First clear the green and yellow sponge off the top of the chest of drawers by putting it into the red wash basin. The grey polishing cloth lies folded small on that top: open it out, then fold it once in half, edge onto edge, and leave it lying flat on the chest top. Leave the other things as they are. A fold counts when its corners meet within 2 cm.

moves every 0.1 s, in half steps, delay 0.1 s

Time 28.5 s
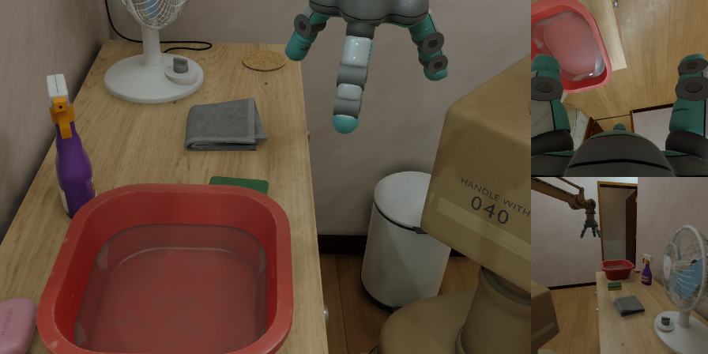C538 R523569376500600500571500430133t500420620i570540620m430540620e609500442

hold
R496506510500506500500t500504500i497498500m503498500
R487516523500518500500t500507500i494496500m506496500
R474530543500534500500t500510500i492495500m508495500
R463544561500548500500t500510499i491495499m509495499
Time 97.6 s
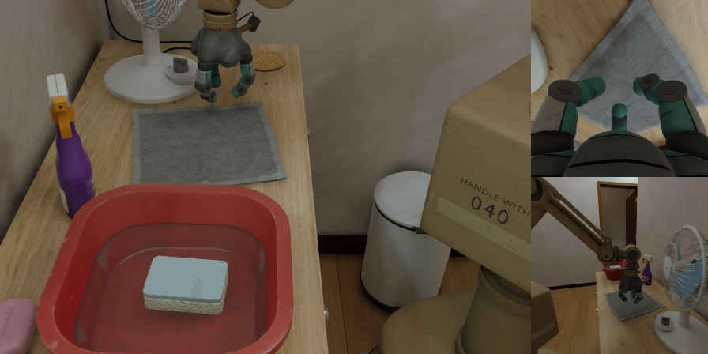C538 R484640499499600500542500409038t500470619i525515620m475514620e566526478

R529498529
hold
R502500502
hold
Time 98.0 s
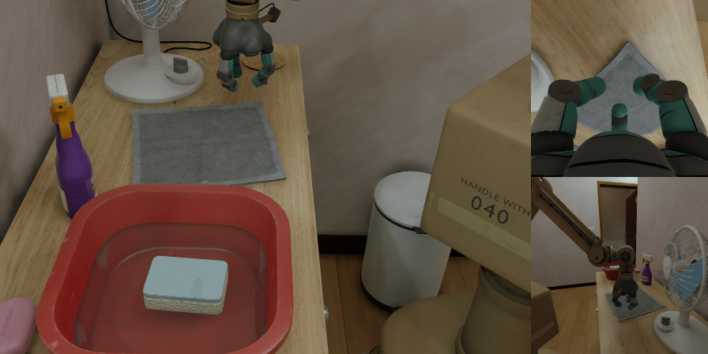C538 R491639506500600500541500409038t500470619i526515620m475515620e570524481

hold
R506516500
R512536500
R516548501500498500500
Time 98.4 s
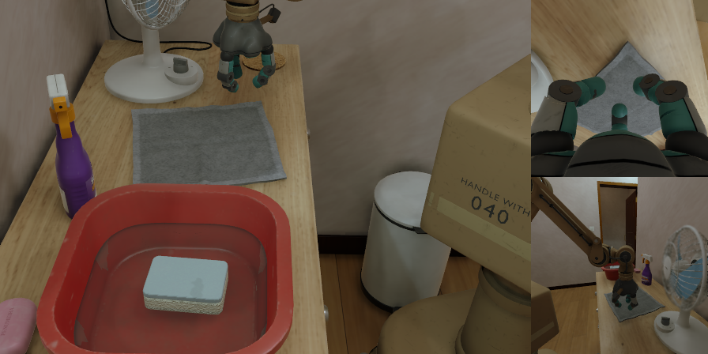C538 R491640506500600500541500409038t500470619i526515620m475515620e569524481

R516550501
R512540500500498500500
R506528500
R502522500
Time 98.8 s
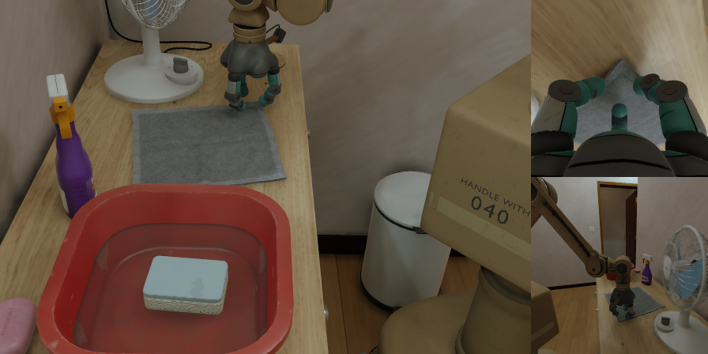C538 R494651506500600500542500409038t500470619i526515620m475515620e566529483

R500520500
R500512500
hold
R500504500t500503500i498499500
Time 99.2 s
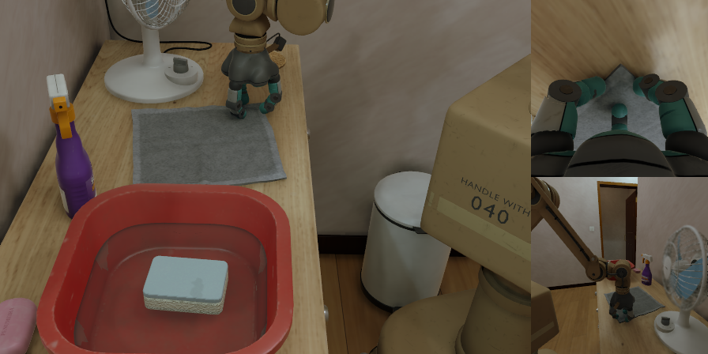C538 R495654506500600500543500410037t500470619i525515620m475514620e564531483

Rt500505498i493496497m507496497
R500502500t500510495i487492492m514492492
Rt500512493i484491489m517490488
Rt500514491i482490485m519489484
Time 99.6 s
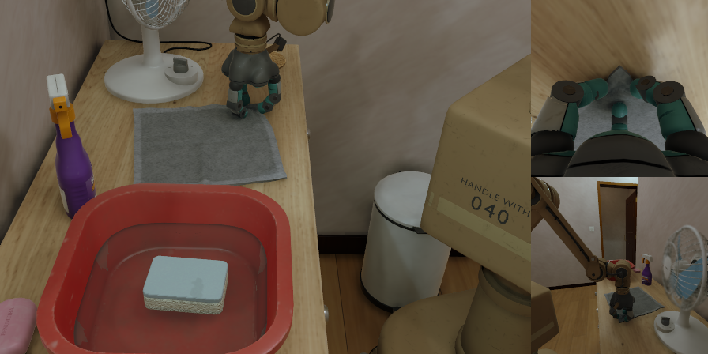C538 R495655506500600500543500410026t500475617i520511617m480512617e564531484

Rt500510494i488493490m513493489
Rt500509494i488493489m512493489
Rt500508495i487493488m513493488
Rt500509494i487492487m514492487
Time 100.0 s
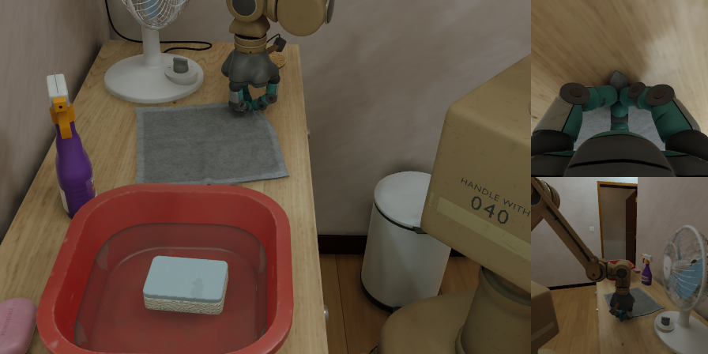C538 R495655506500600500543500410005t500485612i511506611m490506611e564531483

Ri486492486m514492486
Rt500510493i486492485m515492485
Rt500510492i485491484m515491484
Rt500511492
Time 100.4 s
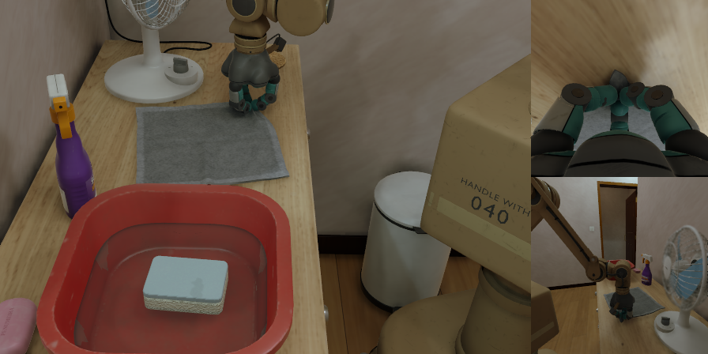C538 R495655506500600500543500410004t500486613i510506612m490506612e564531483

Rt500511491m516491483
Ri484491483
Rt500512490m516491482
Ri484491482
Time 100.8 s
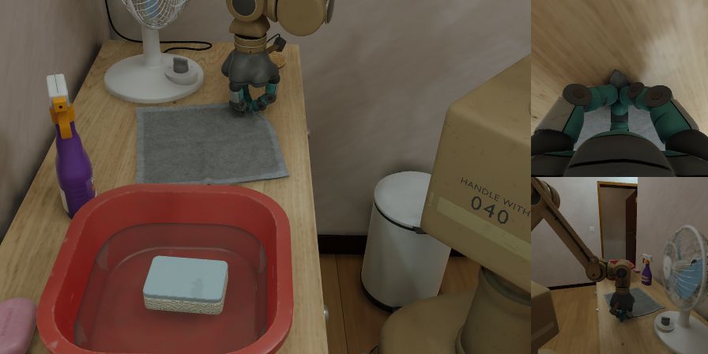C538 R495655506500600500543500410004t500486614i510506613m490506613e564531483

hold
Rm517490481
hold
hold
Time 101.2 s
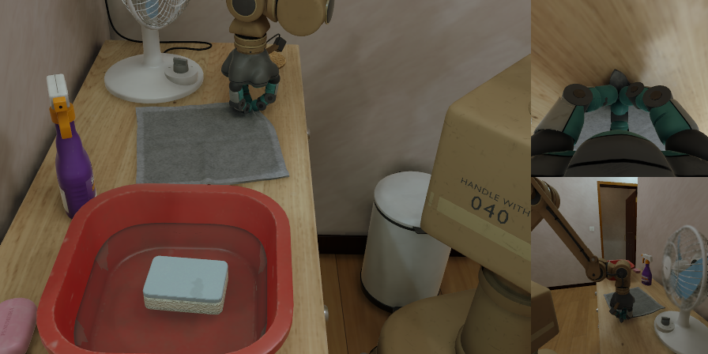C538 R495655506500600500543500410004t500486614i510506613m490506613e564531483

hold
hold
hold
R498484494
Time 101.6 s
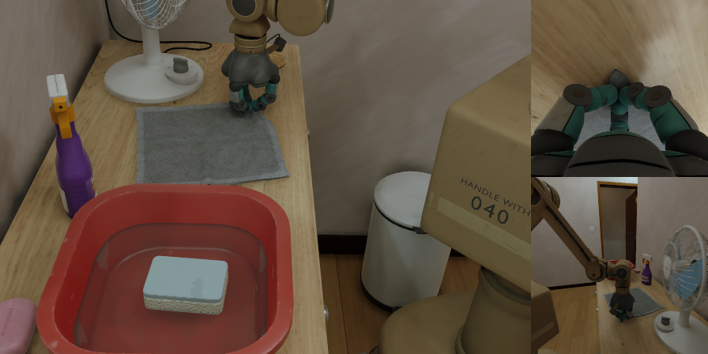C538 R495655506500600500543500410004t500486614i510506613m490506613e564531483

R495468486
R491458474
R486456463
R480460451
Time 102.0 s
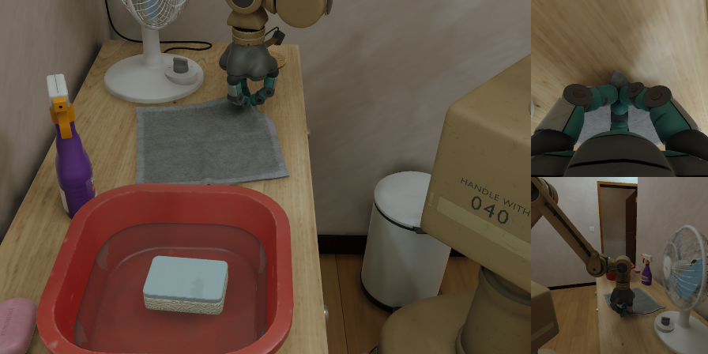C538 R493649503500600500543500410004t500486614i510506613m490506613e566528481

R476466441
R477474435
R475482435
R473500435
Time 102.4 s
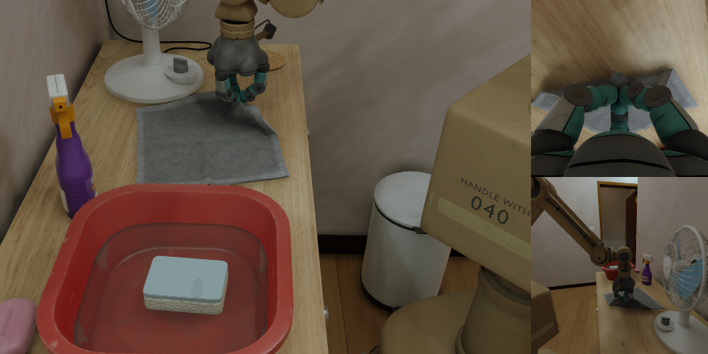C538 R489641491500600500543500409004t500486614i510506613m490506613e568524474

R475516437
R478528445
R484530457
R489528472
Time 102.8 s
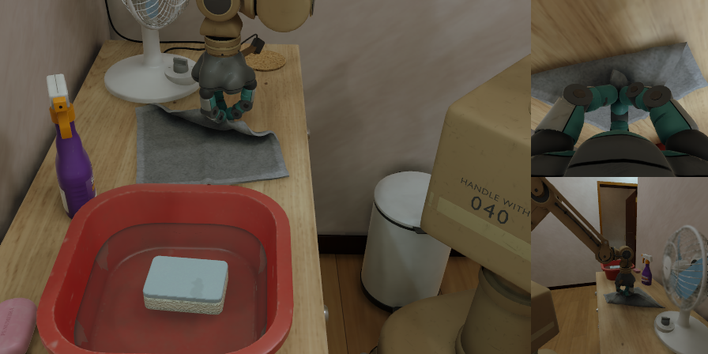C538 R483644478500600500543500410004t500486614i510506613m490506613e564527468

R493524480
R496514490
hold
hold
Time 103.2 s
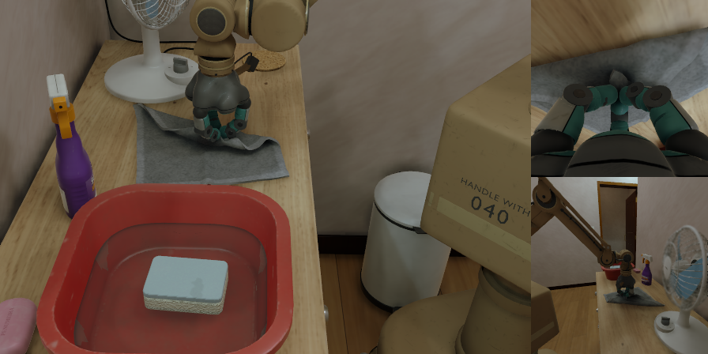C538 R481649473500600500543500410004t500486614i510506613m490506613e561531466

hold
hold
hold
Rt500509492i486492485m514492485
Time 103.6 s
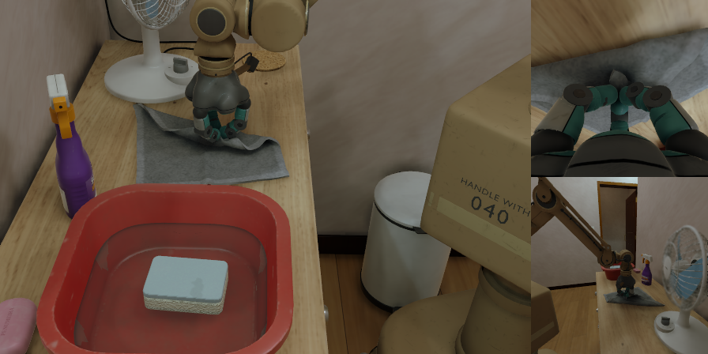C538 R481649473500600500543500410004t500486614i510506613m490506613e561531466

Rt500496500i500500497m500500497
Rt500481505i517510505m483510505
Rt500476505i524514506m476514506
Rt500479504i523514506m476514506
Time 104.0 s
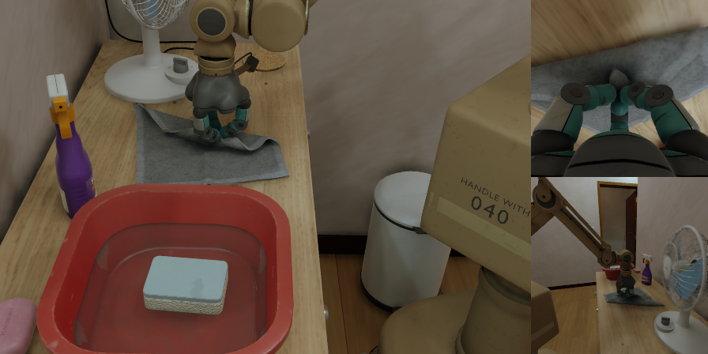C538 R481649473500600500543500410011t500481615i513507613m488507613e561531466

Ri514508503m485508503
Rm493504501
hold
hold
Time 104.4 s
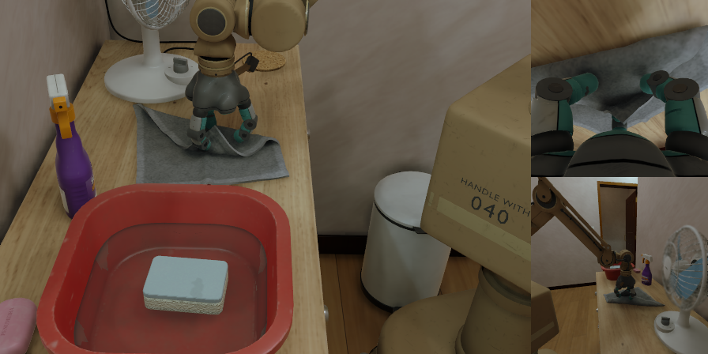C538 R481649473500600500543500410057t500461619i533519619m466519619e561531466

hold
hold
hold
R500490500
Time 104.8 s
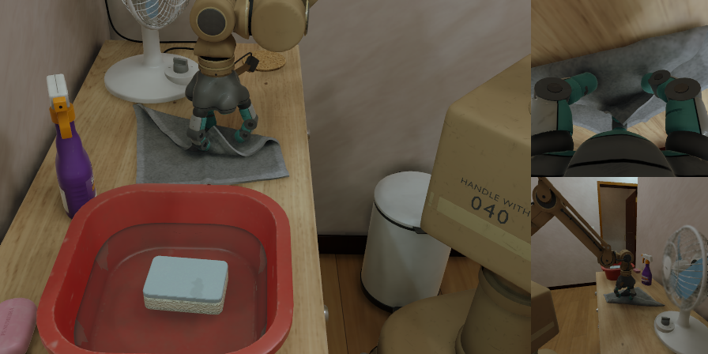C538 R481649473500600500543500410058t500460619i534520619m466520619e561531466

R500474500
R500458496500506500500
R498446492500516500500
R495452486500530500500t500503500i497498500m503498500
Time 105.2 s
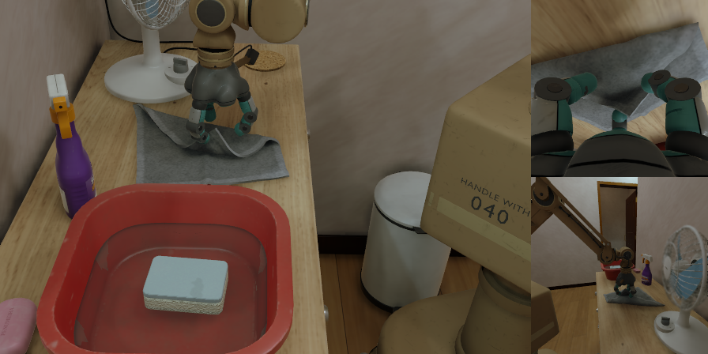C538 R481644473500600500541500409059t500460619i534520619m466520619e563528466

R491470478500546500500t500506500i494497500m506497500
R489486472500558500500t500509500i492495500m508495500
R489496470500560500500t500511500i490494500m510494500
R491500474500552500500t500502500i496498499m504498499
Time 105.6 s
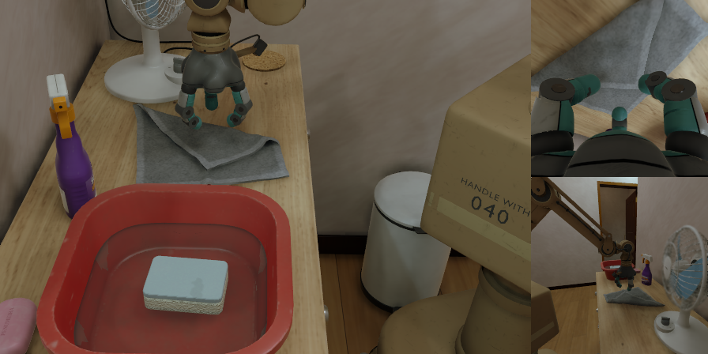C538 R480637468500600500510500400049t500465619i530517620m470517620e566525464

R493500482500538500500t500510495i487492492m514492492
R497500488500524500500t500502500i498499500m502499500
Rt500501500i499500500m501500500
R500500500t500507497i491495495m509495495
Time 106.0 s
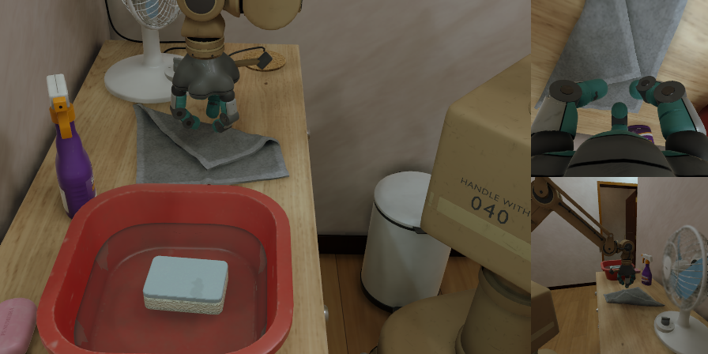C538 R478637464500600500480500402028t500474617i520512616m480512616e565526462

Rt500498502i502501502m498501502
Rt500499501i502501501m498501501
Rt500505498i494497497m506497497
R500508498500496500500t500506497i493496496m507496496
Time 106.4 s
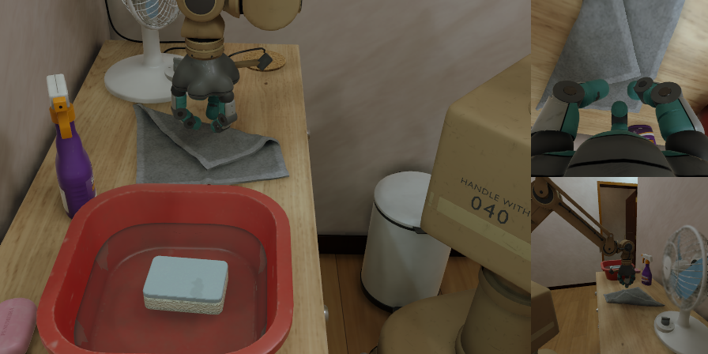C538 R478637464500600500479500402027t500474619i520512618m480512618e565526462

R502526494500492500500t500502499i497499499m503498499
R502544490500488500500t500495502i506503503m494503503
R502552488500486500500t500494504i509505505m491505505
R502548488500488500500t500495503
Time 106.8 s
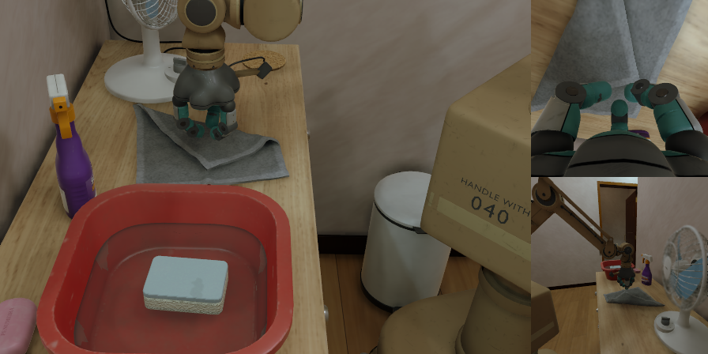C538 R478642462500600500484500401020t500477617i517510616m484509616e563529461

R502536492500492500500
R500526496500496500500t500499500
R500522500
R500516500
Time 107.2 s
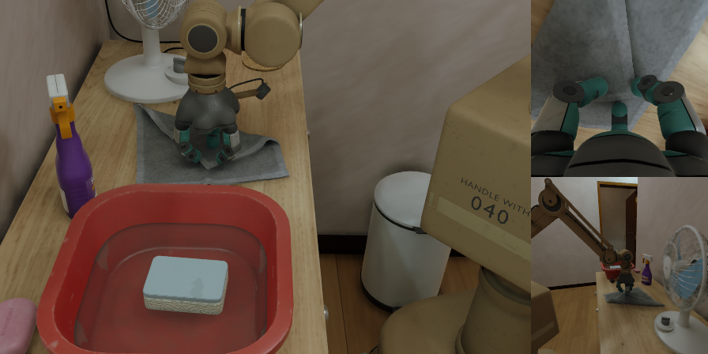C538 R478651461500600500491500400033t500473620i523513620m477513620e559533461

hold
hold
Rt500501500i498499500m502499500
Rt500502499i496498498m504498498
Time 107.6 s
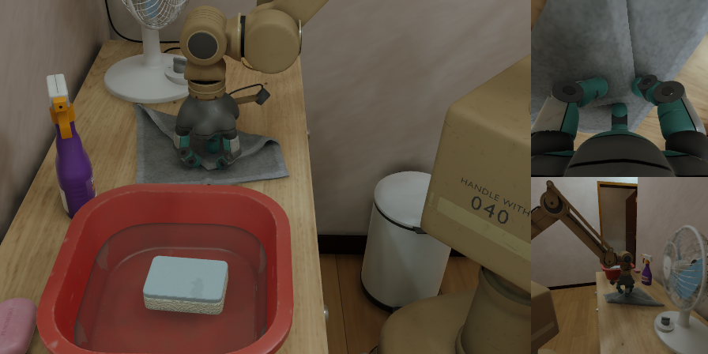C538 R478653461500600500491500400034t500473619i524514620m476514620e558535461

Rt500507496i490494494m510494494
Rt500512494i485491490m515491490
Rt500513493i485491488m516491488
Rt500515490i483490483m518490483
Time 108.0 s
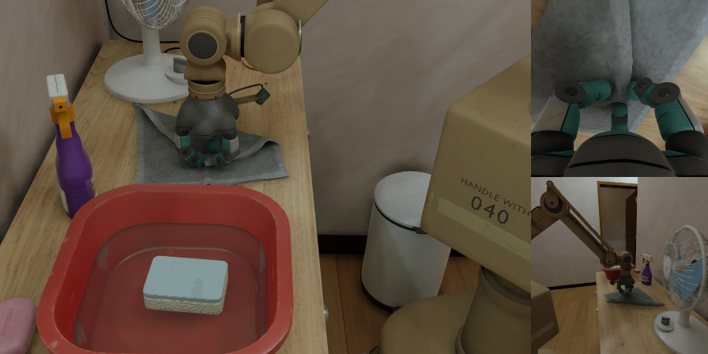C538 R478653461500600500491500400017t500479616i516509615m484509615e558535461

Rt500512491i485491485m515491485
Rt500510492i485491484m515491484
Rt500510492
Ri485491484
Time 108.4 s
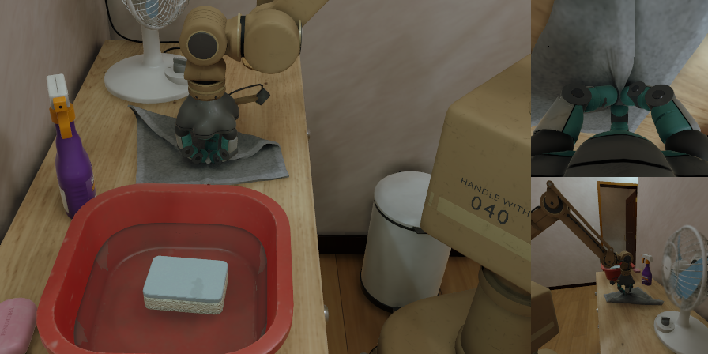C538 R478653461500600500491500400006t500486613i511506612m489506613e558535461

Rm516491484
hold
Rm516491483
Rt500511492
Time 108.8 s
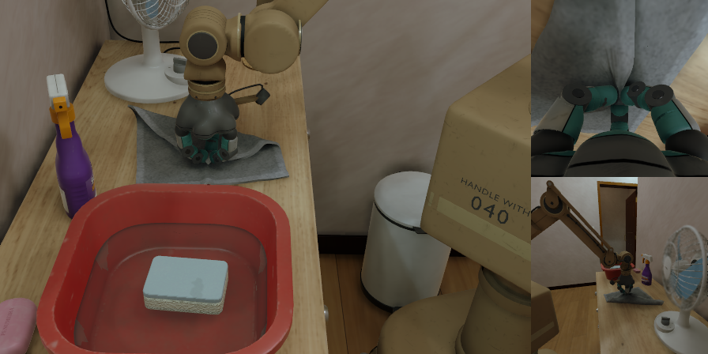C538 R478653461500600500491500400006t500486613i511506613m489506613e558535461

Ri484491483
Rt500511491
Rm517490482
Ri483490482
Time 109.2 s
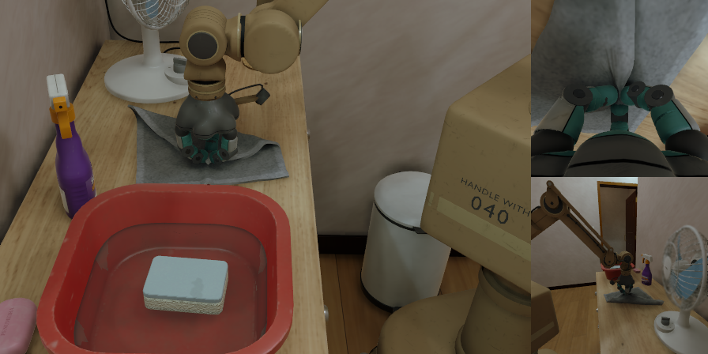C538 R478653461500600500491500400005t500486614i511506613m489506613e558535461

hold
hold
Rt500512490m517490481
hold
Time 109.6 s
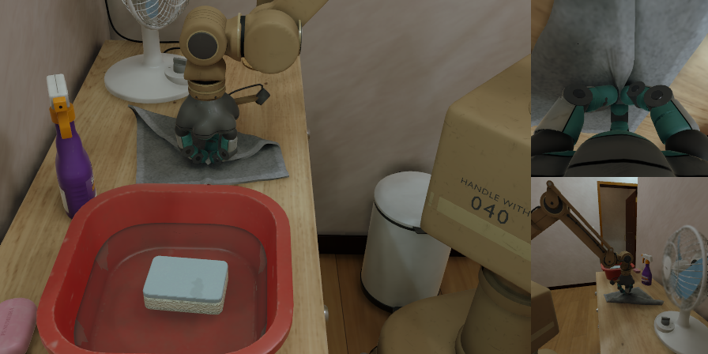C538 R478653461500600500491500400005t500486614i511506613m489506614e558535461

hold
R510484496500490500500i483490481
R520470495500480500500
R532466491500468500500
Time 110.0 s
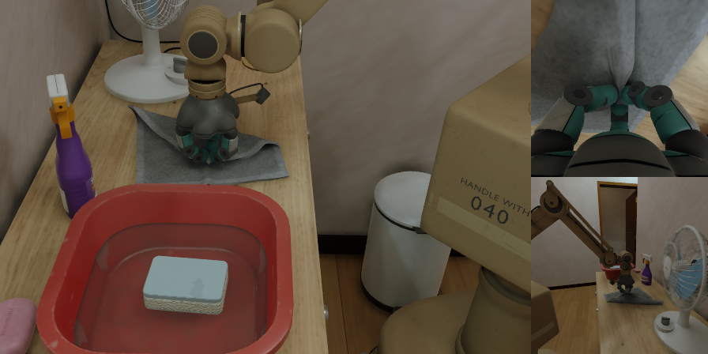C538 R479652461500600500494500400005t500486614i511506614m489506614e559534460

R542470492500456500500
R552478492500448500500
R556488492500444500500
R556498492500444500500
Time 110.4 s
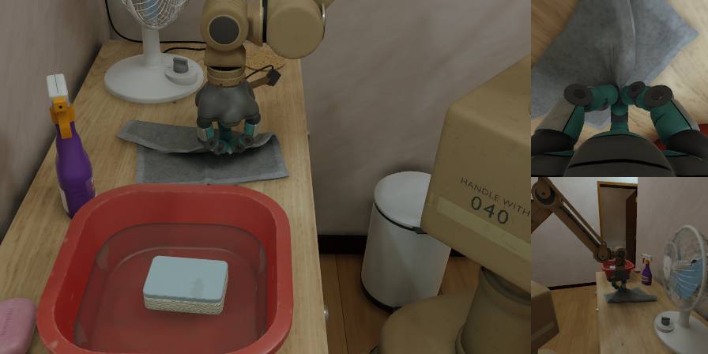C538 R488646459500600500524500403005t500487614i511506614m489506614e565525460

R552504492500446500500
R548510490500450500500
R544516490500456500500
R542518490500460498500
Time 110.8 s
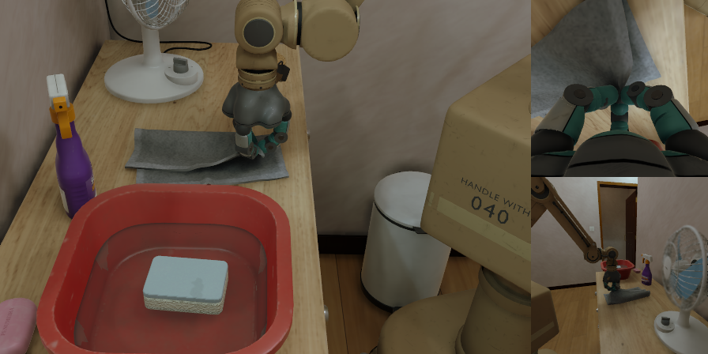C538 R499647457499600500561501420005t500487614i511506614m489506614e569521459

R538520492500462498500
R532518493500468500500
R526514493500476500500
R514506497500486500500
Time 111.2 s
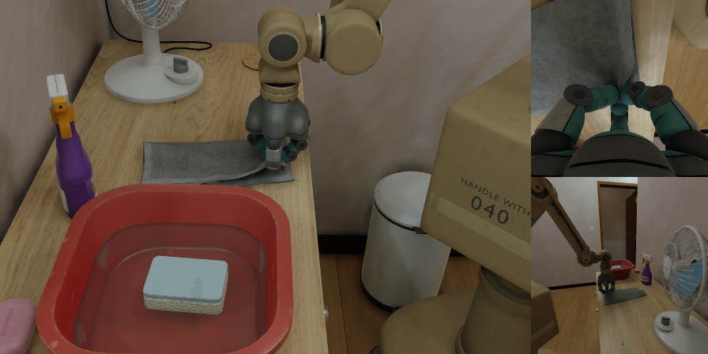C538 R508651455500600500580500441005t500487614i511506614m489506614e570521458

hold
hold
hold
Rt500511491i483490481
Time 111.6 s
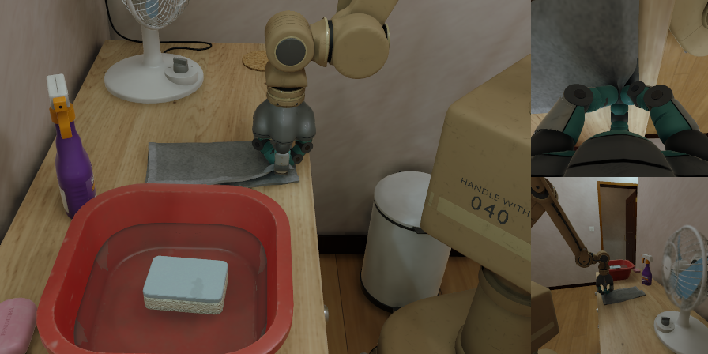C538 R510652455499600500584501446005t500487614i511506614m489506614e570521457

R502500500t500504496i490494490m510494490
Rt500489503i506504501m494504501
Rt500478505i519511505m481511505
Rt500477506i521512506m479512506
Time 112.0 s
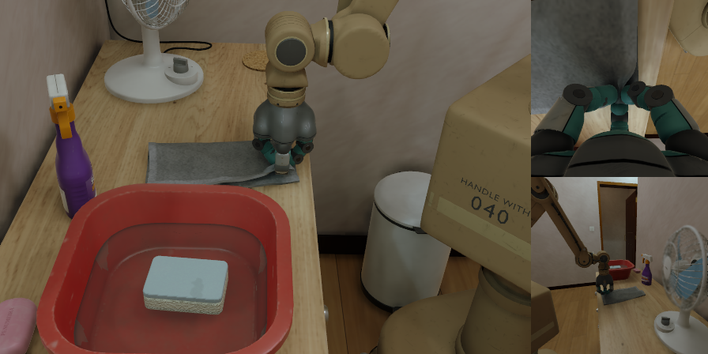C538 R510652455500600500584500445008t500485614i512507614m488507614e570521457

Rm482510505
Rt500494501i509505502m491505502
Ri503502501
hold
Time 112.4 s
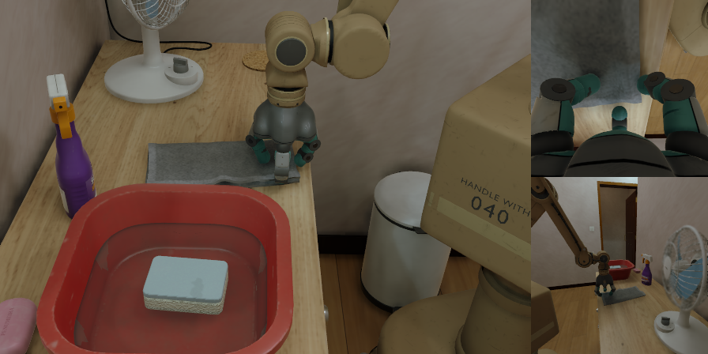C538 R510652455500600500584500446051t500463620i531518619m469518619e570521457

hold
hold
hold
R500496500
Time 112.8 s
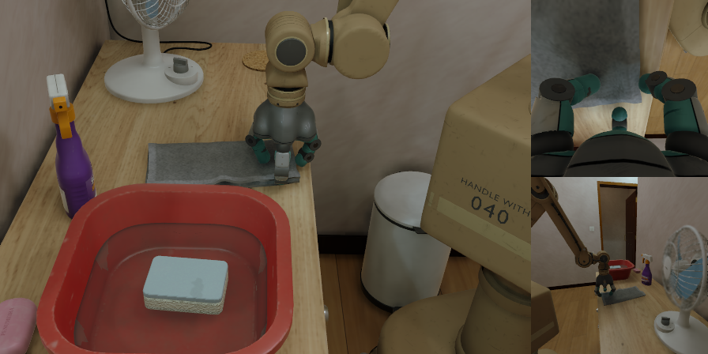C538 R510652455500600500584500446052t500464619i532518620m468518620e570521457

R500478500
R500458500500504500500
R502442500500518500500
R502434500500534500500t500498500i502501500m499501500
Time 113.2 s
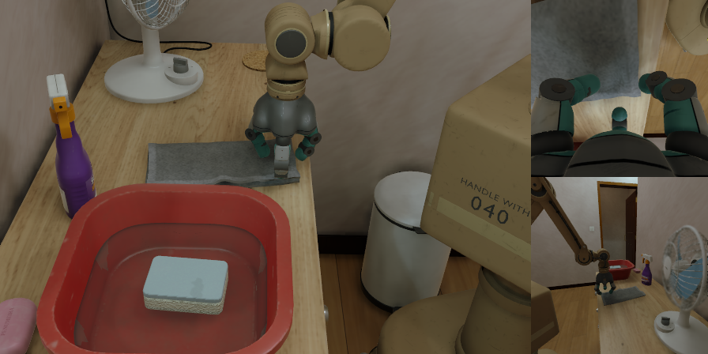C538 R510647455500600500583500445052t500464619i532518620m468518620e573518458

R502444500500550500500t500496500i503502500m497502500
R502460498500564500500
R502472498500572500500
R502474500500572500500
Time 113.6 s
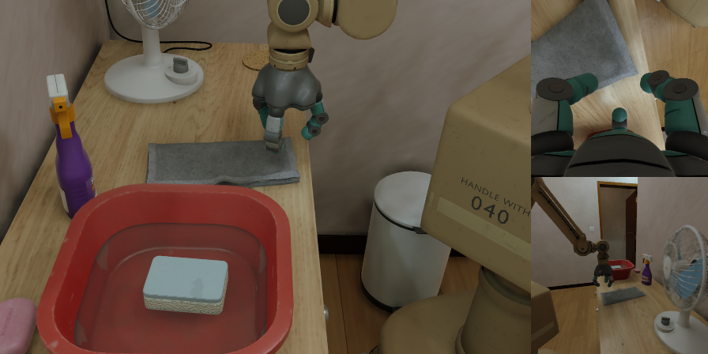C538 R510635454500600500558500419057t500461619i534519620m466519620e581511458

R502474500500572500500
R502474500500572500500
R502476498500572500500
R502476498500570500500
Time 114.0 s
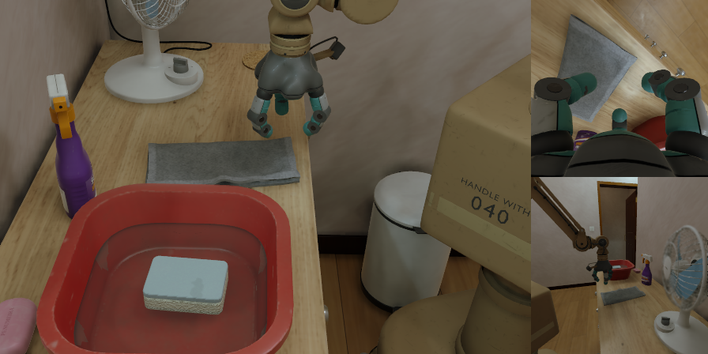C538 R510630454500600500508500400059t500460619i535520620m465520620e586508458

R502480500500556500500
R502484500500540500500
R500492500500522500500
hold
